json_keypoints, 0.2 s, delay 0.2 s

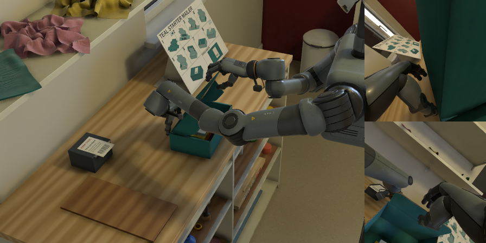R 526 -22 268, 64 1 -77, 77 1 64, 29, tips 17 26 123, 26 71 124, 6 71 124, -13 40 66. L 696 3 60, 9 -13 -99, -9 99 -14, 80, tips 16 2 123, 28 -95 124, 6 -94 124, -13 -41 67. Base. Camera -26 1414 1248, 35 -72 -60, -92 -40 -5
{"right": {"points": [449.8, -23.4, 360.8, 507.2, -22.6, 252.7, 544.9, -22.3, 283.8], "thumb": [17.1, 25.7, 122.9], "index": [25.8, 71.4, 124.3], "middle": [5.6, 70.7, 124.3], "ring": [-13.1, 40.1, 66.1]}, "left": {"points": [685.9, 18.4, 178.8, 691.7, 51.7, 53.4, 700.6, -46.6, 67.3], "thumb": [16.3, 1.6, 123.4], "index": [28.0, -94.8, 124.5], "middle": [5.6, -94.5, 124.2], "ring": [-13.1, -40.6, 66.9]}, "base": [0.0, 0.0, 0.000]}

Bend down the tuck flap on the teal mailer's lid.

{"right": {"points": [462.0, -23.6, 345.3, 523.1, -22.7, 240.2, 553.6, -22.4, 265.4], "thumb": [17.0, 28.8, 123.3], "index": [25.6, 65.2, 124.3], "middle": [5.6, 63.3, 124.3], "ring": [-13.1, 40.2, 67.0]}, "left": {"points": [685.6, 18.2, 178.7, 691.4, 51.6, 53.3, 700.4, -46.7, 67.2], "thumb": [16.4, 1.5, 123.4], "index": [28.0, -95.0, 124.5], "middle": [5.6, -94.7, 124.2], "ring": [-13.2, -40.6, 67.0]}, "base": [-0.1, 0.0, 0.000]}
